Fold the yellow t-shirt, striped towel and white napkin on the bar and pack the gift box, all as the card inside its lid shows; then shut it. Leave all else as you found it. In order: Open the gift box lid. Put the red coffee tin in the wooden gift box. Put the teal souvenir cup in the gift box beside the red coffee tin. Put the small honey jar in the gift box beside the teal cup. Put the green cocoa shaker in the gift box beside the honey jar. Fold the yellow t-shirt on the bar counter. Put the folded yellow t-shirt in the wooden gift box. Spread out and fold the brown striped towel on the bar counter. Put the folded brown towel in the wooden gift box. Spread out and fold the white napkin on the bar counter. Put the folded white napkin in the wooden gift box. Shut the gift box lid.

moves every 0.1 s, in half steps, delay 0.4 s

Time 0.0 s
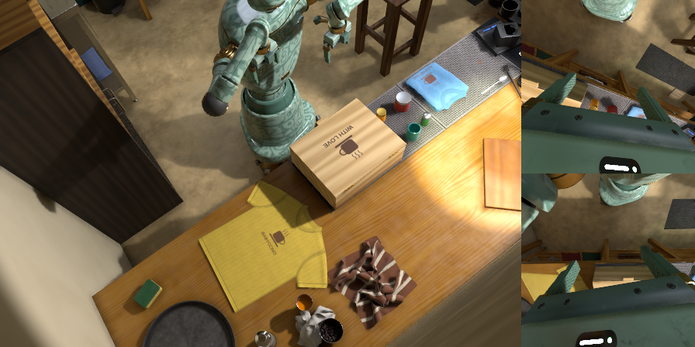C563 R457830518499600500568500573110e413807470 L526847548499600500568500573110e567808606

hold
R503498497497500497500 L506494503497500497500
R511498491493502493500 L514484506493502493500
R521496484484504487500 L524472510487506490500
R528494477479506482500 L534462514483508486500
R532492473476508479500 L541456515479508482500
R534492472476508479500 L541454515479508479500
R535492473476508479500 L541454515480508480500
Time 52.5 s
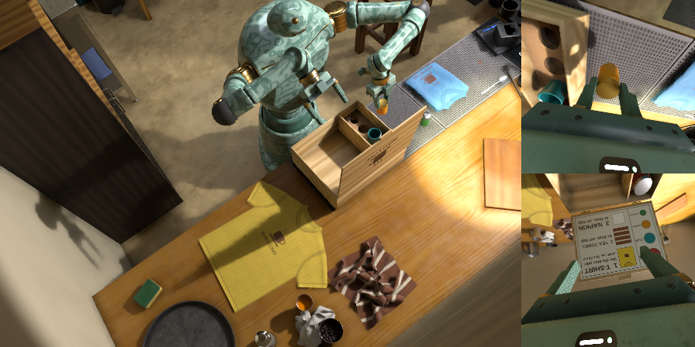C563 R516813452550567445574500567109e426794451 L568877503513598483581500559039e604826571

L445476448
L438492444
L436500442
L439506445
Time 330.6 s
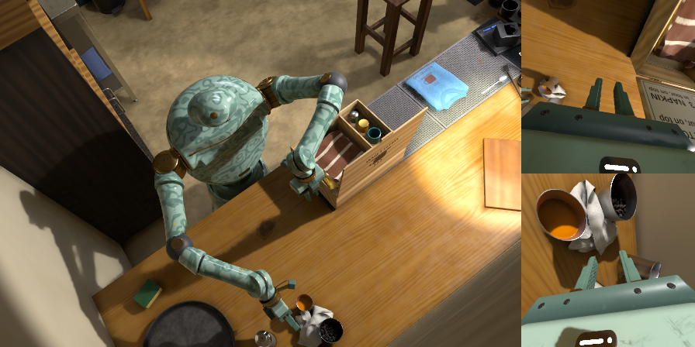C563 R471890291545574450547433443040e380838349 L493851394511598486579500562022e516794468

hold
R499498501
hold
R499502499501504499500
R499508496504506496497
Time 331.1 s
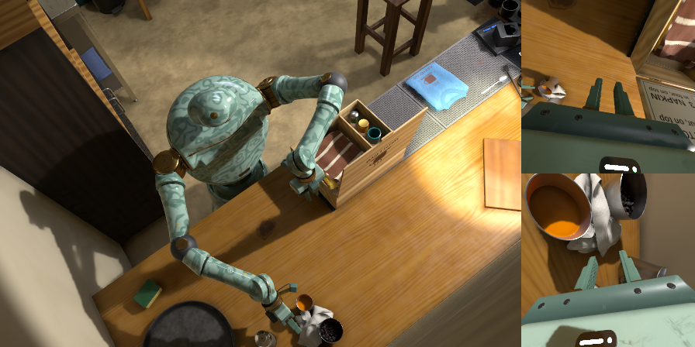C563 R472894289545574450549433445040e383842350 L493851394511598486579500561022e516794468

R499516493506510491500
R499520490508514489500
R500522489507516487500
R500522489507516487500
R499522490507516487500
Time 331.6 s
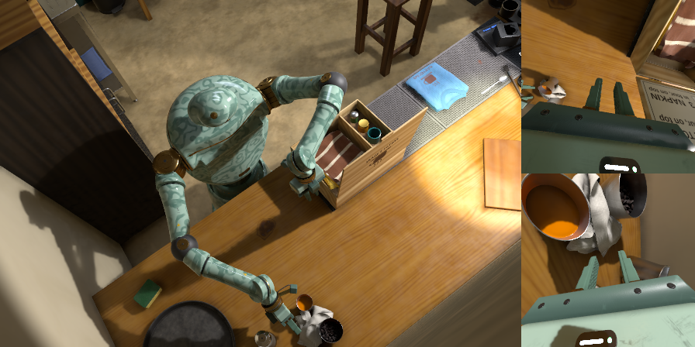C563 R472895289545574450546433442037e383842350 L493851394511598486579500562022e516794468

R499520490508516489497
R499518493507512490500
R499512493504508493500
R497506497501504496500
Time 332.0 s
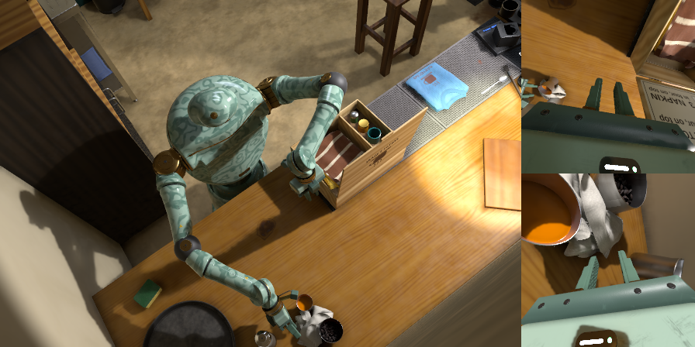C563 R472900286545573449533433434037e385846351 L493851394511598486579500562022e516794468

hold
hold
R500498500500500500500
hold
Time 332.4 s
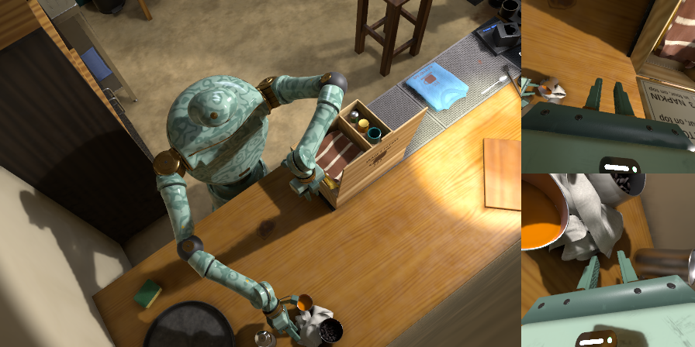C563 R471904285546572448523434428034e386850352 L493851394511598486579500562022e516794468

hold
R503498500
R506500497
R510502493
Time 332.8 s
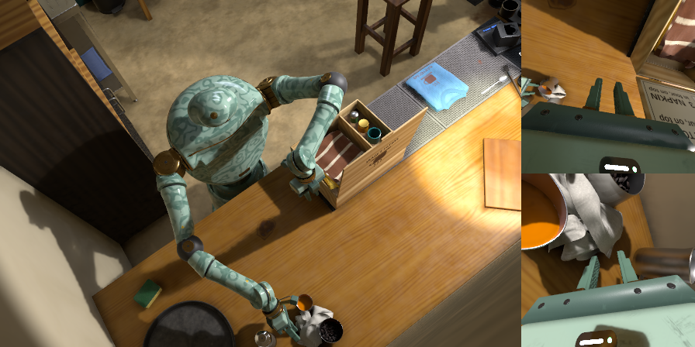C563 R471904285546572448523434428034e386850352 L493851394511598486579500562022e516794468

R513502490
R514502489
R514500489
R513500487
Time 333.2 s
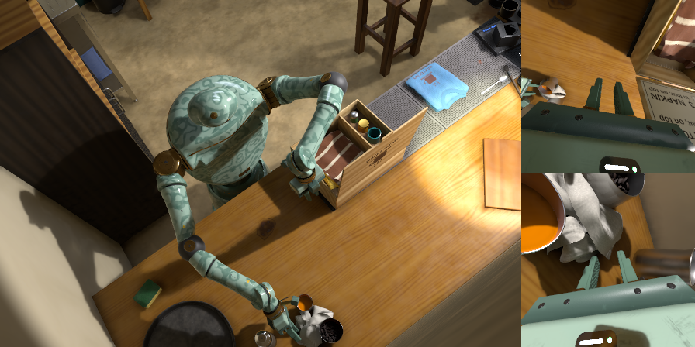C563 R472904284546572448523434428034e387850352 L493851394511598486579500562022e516794468

R513498487
R511500489
R507500493
R503498497499502499500
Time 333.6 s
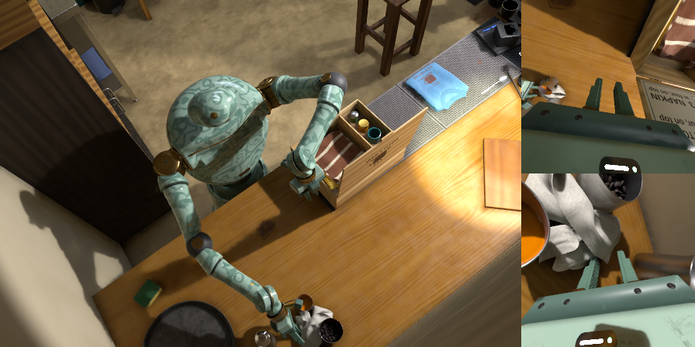C563 R475905282546572449523434428034e394851355 L493851394511598486579500562022e516794468

hold
hold
hold
hold
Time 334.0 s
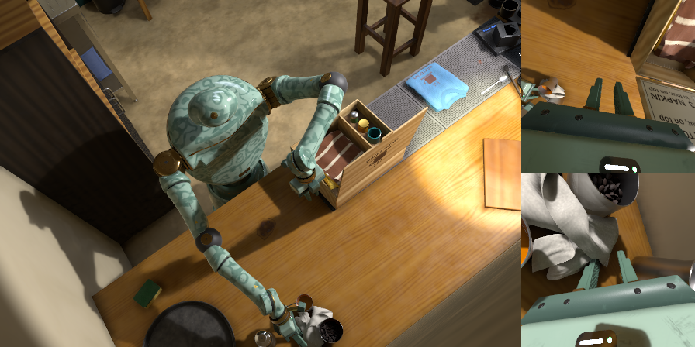C563 R477905279546572448523434428034e401852358 L493851394511598486579500562022e516794468

hold
R499502501500500500490
R500504503500500500480
R500504503
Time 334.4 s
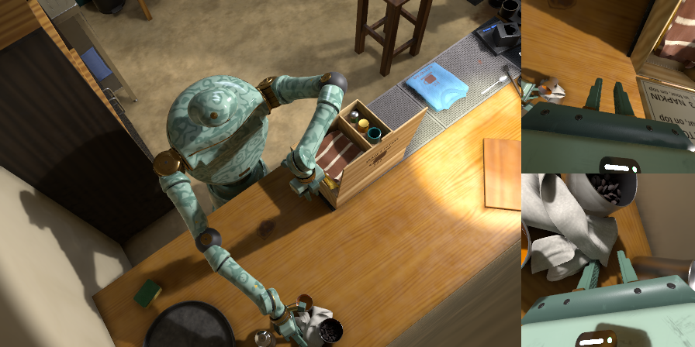C563 R477905279546572448522434428034e401852358 L493851394511598486579500562022e516794468

R501504501500500500493
R501504501500500500493
R503502500500500500495
hold
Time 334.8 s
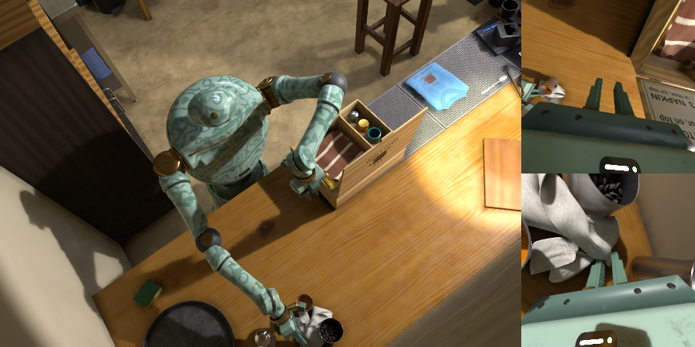C563 R477906280546572448522434428014e401852358 L493851394511598486579500562022e516794468

hold
hold
hold
hold
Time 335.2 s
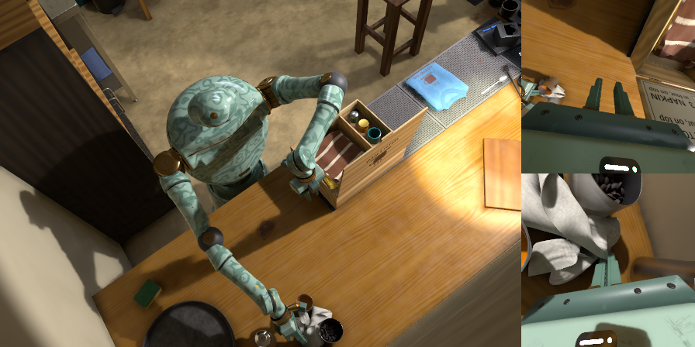C563 R478906279546572448522434428002e403853359 L493851394511598486579500562022e516794468

hold
hold
R499498499
hold
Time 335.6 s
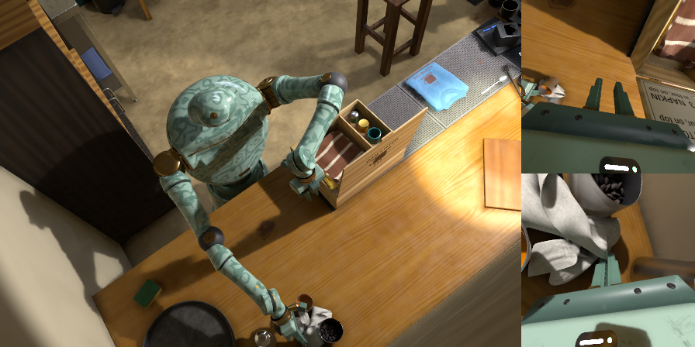C563 R478907279546572448522434428002e403853360 L493851394511598486579500562022e516794468

hold
R499498501
hold
hold
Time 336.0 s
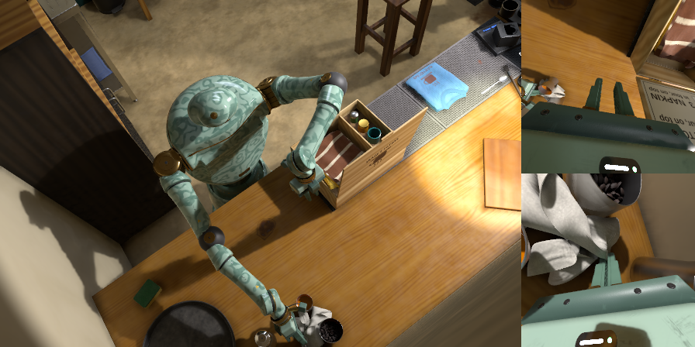C563 R478906279546572448522434428002e404853360 L493851394511598486579500562022e516794468

hold
hold
hold
hold
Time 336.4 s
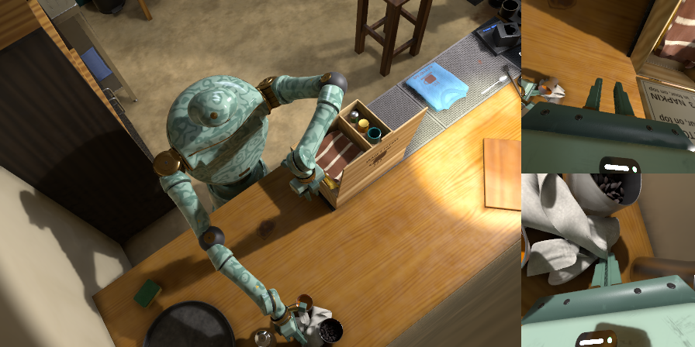C563 R478906279546572448522434428002e404853360 L493851394511598486579500561022e516794468

hold
hold
R499490501
R499480504500498500500
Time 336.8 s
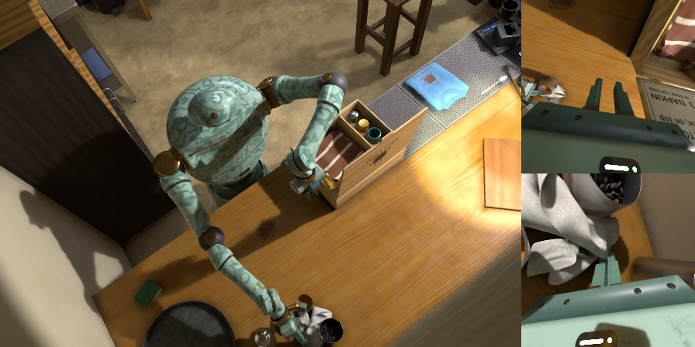C563 R478906279546572448522434428002e404853360 L493851394511598486579500562022e516794468

R497468506499498501500
R494462509
R496458510499498501500
R496456510499498501500
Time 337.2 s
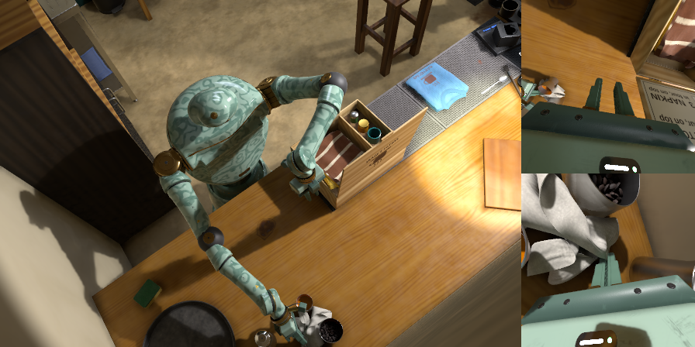C563 R478905279546572448522434428002e403853360 L493851394511598486579500562022e516794468

R496456507497498503500
R494456506496496501500
R494456506494496500500
R494458506494496500500
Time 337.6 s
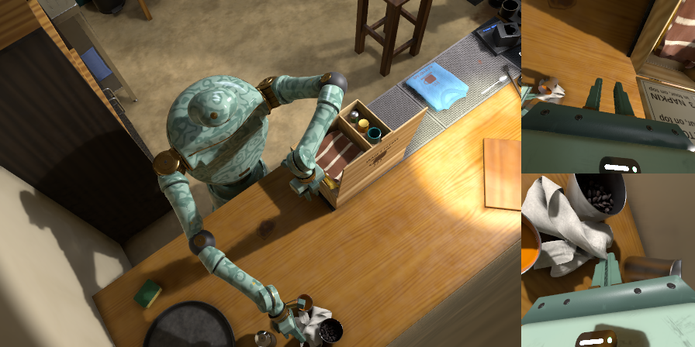C563 R477898281546572447524433430002e397848355 L493851394511598486579500562022e516794468

R496456504493496501500
R496456504493496501500
R496456504493498501500
R494458506494498500500
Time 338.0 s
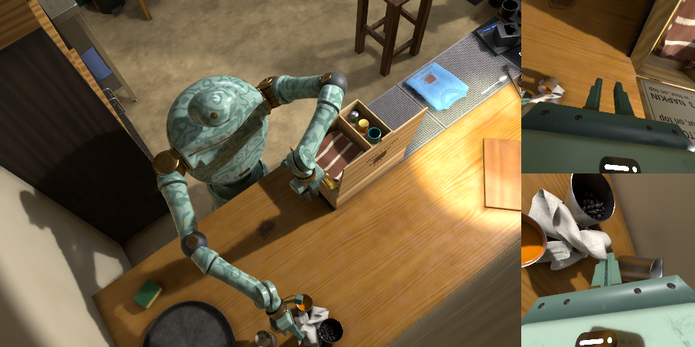C563 R476889282546570446526431432002e392843353 L493851394511598486579500562022e516794468

R496456504494496500500
R494456503494496500500
R494454503492498500500
R494456503490500499500
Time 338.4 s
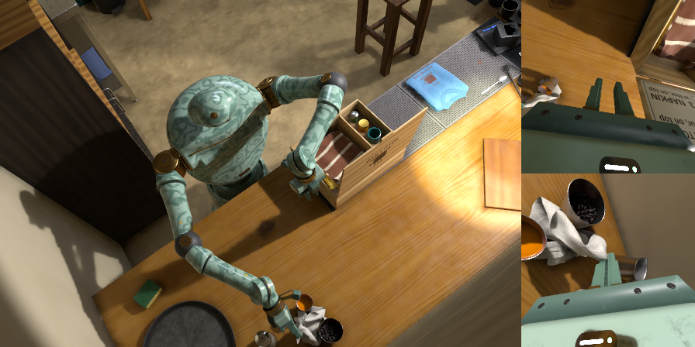C563 R475880282547568444528428436002e388839351 L493851394511598486579500562022e516794468

R496454501492500497500
R496456501493498499500
R496454501492498497500
R494456503490498499500
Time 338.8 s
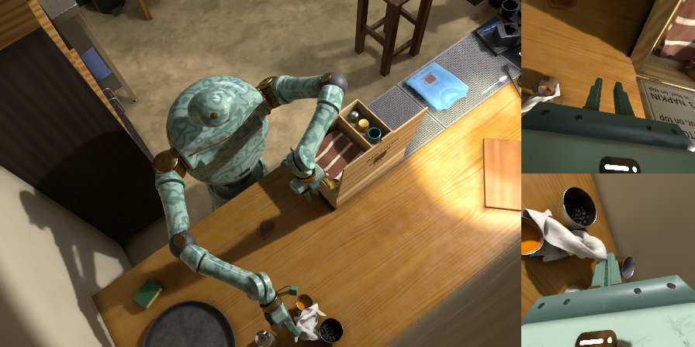C563 R474871283548565441529425441002e384834350 L493851394511598486579500562022e516794468

R493456501490500499500
R496458501493500499500
R496466501494500497500
R496472501496498499500
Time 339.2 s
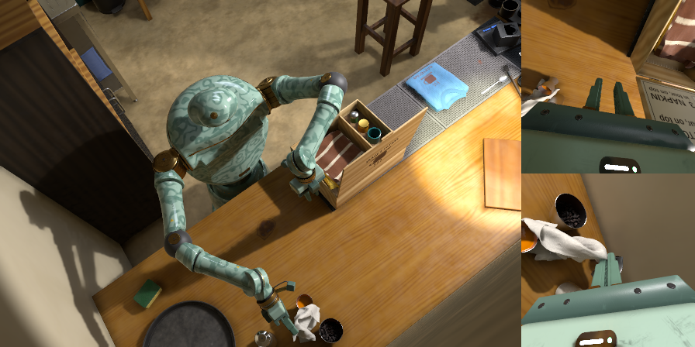C563 R474862283550560438528421445002e382830350 L493851394511598486579500562022e516794468

R497484500
R500494500497500500500
hold
R499500501
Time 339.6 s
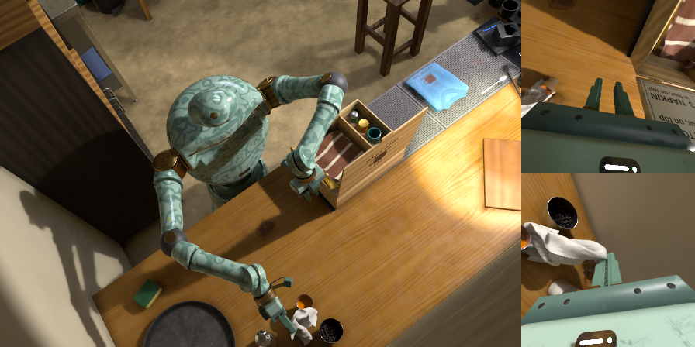C563 R473854283551557435527418450002e379827350 L493851394511598486579500562022e516794468

hold
hold
hold
hold
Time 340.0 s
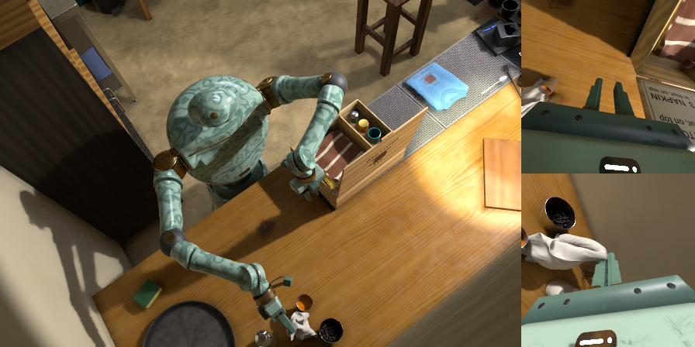C563 R473853283551556434527417451002e379826350 L493851394511598486579500562022e516794468

hold
hold
hold
hold
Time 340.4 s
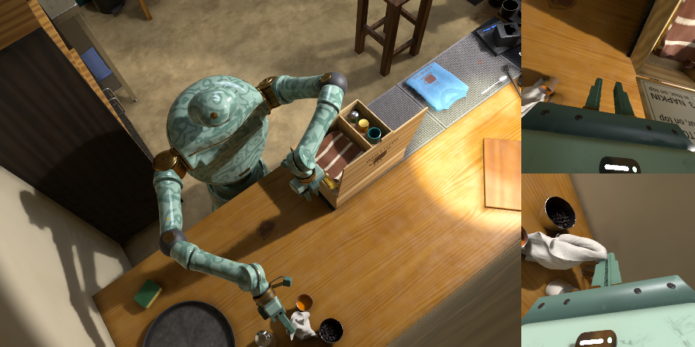C563 R472853283551556434527417451002e379826350 L493851394511598486579500562022e516794468

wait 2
R499486501499500499500
R499474501496500499500
R497458503494498497500
R499448504492498497500
R499442504490498496500
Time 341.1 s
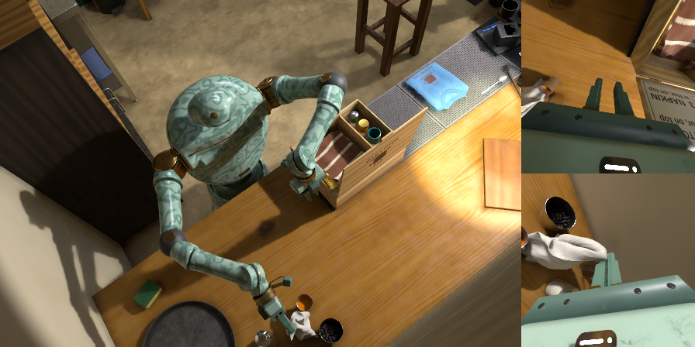C563 R472853283551556434527417451002e379826350 L493851394511598486579500562022e516794468

R497442503490500496500
R497442503490500496500
R497442503490498496500
R499442504490498496500
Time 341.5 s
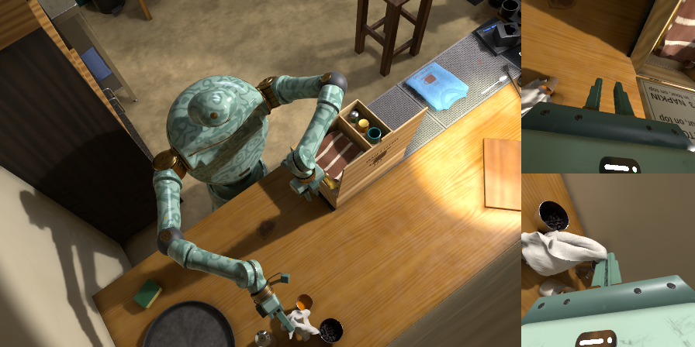C563 R472844283553552432526415455002e377824350 L493851394511598486579500562022e516794468

R497442503489498494500
R499440504489500494500
R497442506490500496500
R497442508490500496500
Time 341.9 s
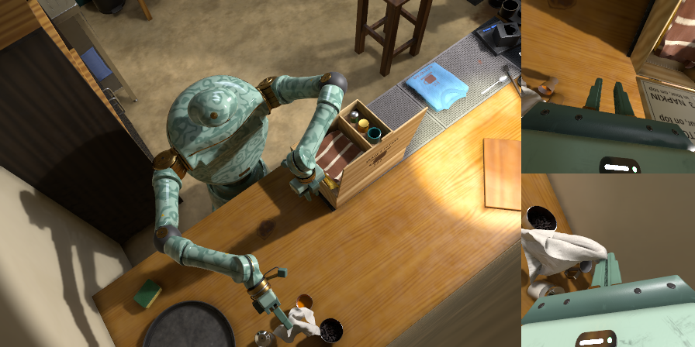C563 R472833283555545430524411461002e376820351 L493851394511598486579500562022e516794468

R496442507490498496500
R496442507490500496500
R496442507491500494500
R497444508491500494500
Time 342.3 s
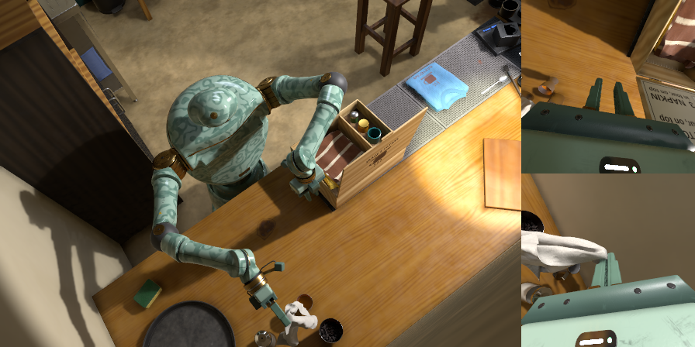C563 R472821284556538427521408468002e375816352 L493851394511598486579500562022e516794468

R497444508490498496500
R497442508489498494500
R496442507490500496500
R496444510493500496500
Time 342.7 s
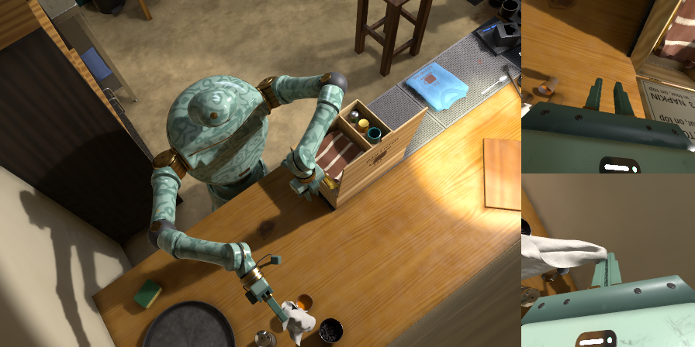C563 R471809285558531425518405474002e374812353 L493851394511598486579500562022e516794468

R494444514493500496500
R493444516494500494500
R492446514494500494500
R494456511496500496500
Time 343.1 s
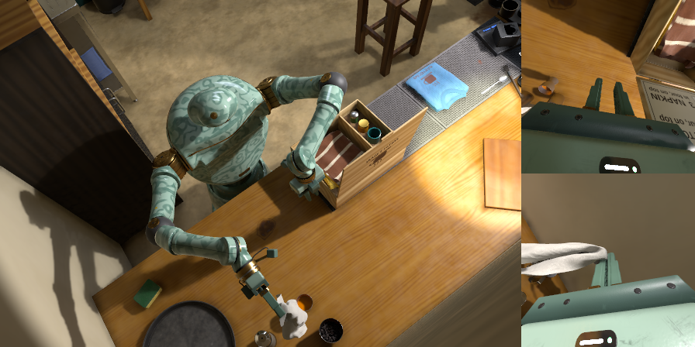C563 R470797287559525423515403481002e374809354 L493851394511598486579500562022e516794468

R496468507494500497500
R499482504
hold
R499498501
